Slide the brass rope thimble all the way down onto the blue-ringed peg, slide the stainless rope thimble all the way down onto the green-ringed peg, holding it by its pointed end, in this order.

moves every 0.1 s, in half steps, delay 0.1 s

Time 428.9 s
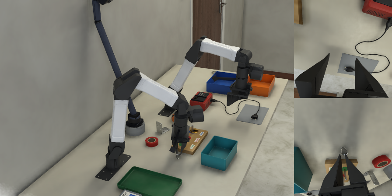C526 R520740604501594533403493523013 L594719680499600500548501588075

R503508497500498500500
R504518493499500502500
R502522494
R500526494
R497526495
R494524495
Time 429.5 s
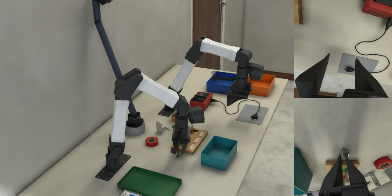C526 R521742604502594533403494523013 L594719680499600500548501588075

hold
hold
R498500493502500501500
R498488490501500498500
R495488485
R493492483500502500500
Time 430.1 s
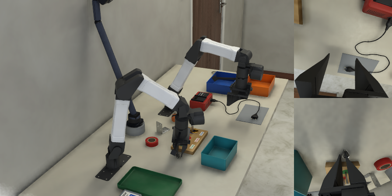C526 R521742603501594534403493523013 L594719680499600500548501588075

R497492485505514494500
R502492489509528489500
R502492491515540486500
R501496496515542486500
R500496494516542487500
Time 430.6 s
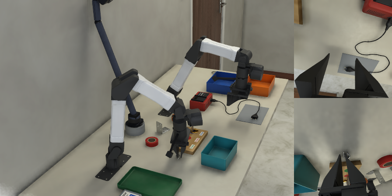C526 R521741601512592537408496538014 L594719680499600500548501588075

R498498496515540489500
R496508499511528494500
R493518502506514500500
R493518502
hold
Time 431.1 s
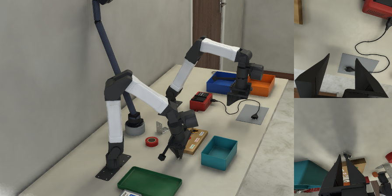C526 R521742601525588540417498555014 L594719680499600500548501588075

R492512501
hold
R492512501502502504497
hold
R493512502500500503497
R494512500
R494512498500502503497
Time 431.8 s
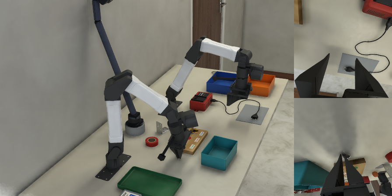C526 R521742601524588540417497556008 L594719680499600500548501588075

hold
hold
hold
R496490502500500500497
R499466504501500498500
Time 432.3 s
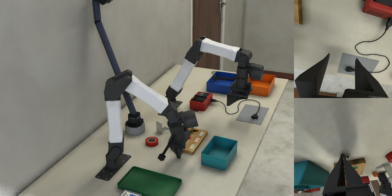C526 R521742601525588540417498556003 L594719680499600500548501588075

R500438503
R508412507500502497507
R513398522504502501500
R513400540508502509500
R519424564514502520500
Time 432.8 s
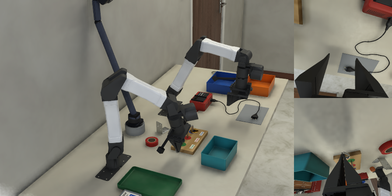C526 R521732602523588541417496556003 L594719680499600500548501588075

R527452582516502527500
R530484584516498530500
R525500575512494526500
R517514551507492517500
R508524531
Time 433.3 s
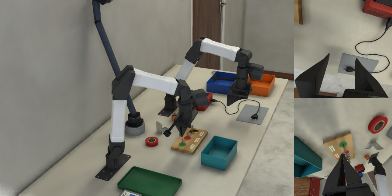C526 R526722616509587549419478554003 L594719680499600500548501588075

R503524515
R503516508
hold
hold
hold
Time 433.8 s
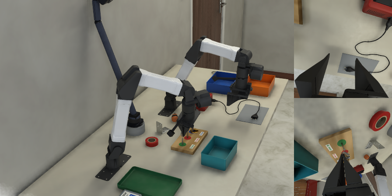C526 R528724619506586550418476552003 L594719680499600500548501588075

R496516502502502504500
R497522497
R498528499503502503500
R498528499
R498530499
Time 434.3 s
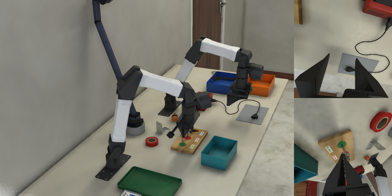C526 R528727619506586550419475553003 L594719680499600500548501588075

R497532497
R497536497
R496542499
R497544500
R497544500
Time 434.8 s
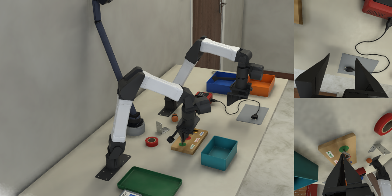C526 R528733619507586551419475553003 L594719680499600500548501588075

R499538502
R497532500
hold
hold
R500510497500500503510
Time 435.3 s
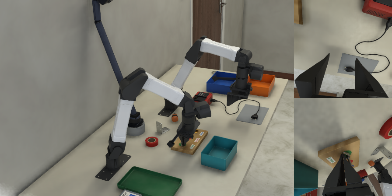C526 R528737619507586551419475553003 L594719680499600500548501588075

R504504495502500501506
hold
R508504494
R509488492500500497500
R513468491500500494500
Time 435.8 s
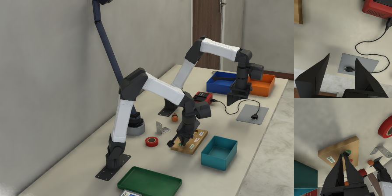C526 R528737619506585552419474553008 L594719680499600500548501588075

R513444488
R514422483500500494507
R514402472495500493500
R511394454491502495525
R504406425484504497500
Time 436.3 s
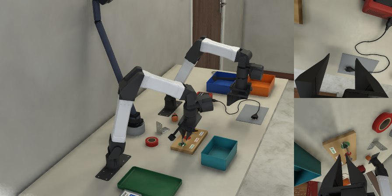C526 R529725615507586551419475553027 L594719680499600500548501588075

R500426399479506500521
R492450390476508503500
R489466393475506505512
R489476409479506506500
R490480426482504506505
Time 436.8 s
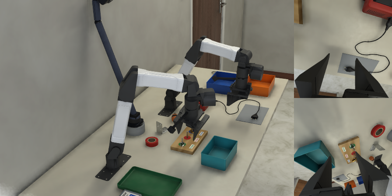C526 R528713596507593537422482560071 L594719680499600500548501588075

R495486445488504505500
R497490461492502503500
R500496476
R502498486497500500500
hold
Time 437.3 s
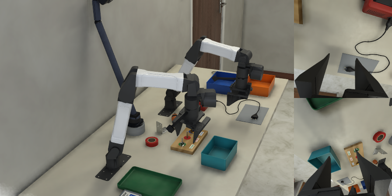C526 R527711587505595530424484563075 L594719680499600500548501588075

hold
hold
hold
hold
hold
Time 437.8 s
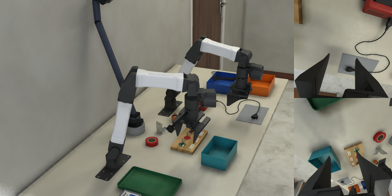C526 R527711586505595530424484563075 L594719680499600500548501588075

hold
hold
hold
hold
hold
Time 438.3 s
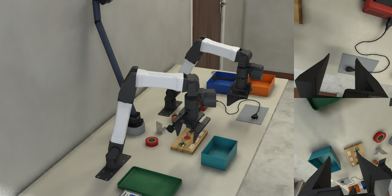C526 R527711586505595530424484563075 L594719680499600500548501588075

done
